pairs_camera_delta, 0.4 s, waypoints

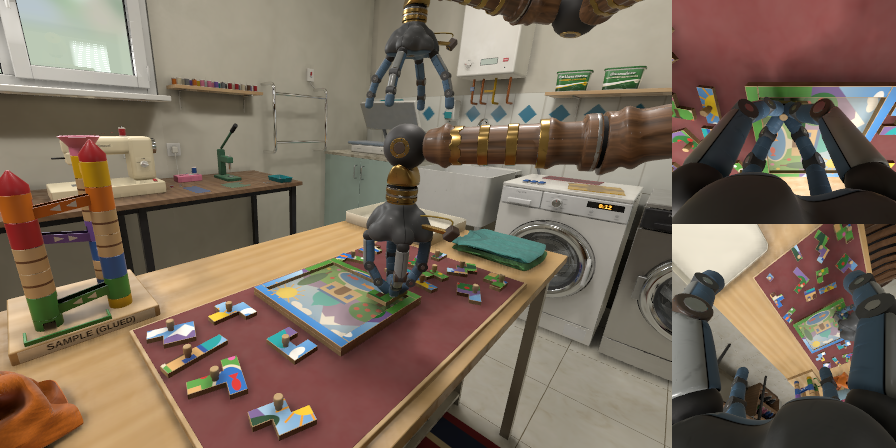R 185 -318 848, -3 95 30, -54 24 -80, 195, tips 0 -110 179, 109 0 179, 0 109 179, -109 0 179. L 119 128 677, -3 95 30, -1 30 -95, 7, tips 0 13 178, 14 0 178, 0 -14 178, -13 0 178. Camera 388, 3 -95 -30

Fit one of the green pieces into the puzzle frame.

R: position x=+0 y=+0 z=+0 rotation rx=+0.0 ry=+0.0 rz=-0.1 | L: position x=+0 y=+2 z=+1 rotation rx=+0.0 ry=+0.4 rz=+0.2 grip=-7 thumb thumb_x=+0 thumb_y=-9 thumb_z=-5 index index_x=-14 index_y=+0 index_z=-8 middle middle_x=+0 middle_y=+14 middle_z=-8 ring ring_x=+14 ring_y=+0 ring_z=-8
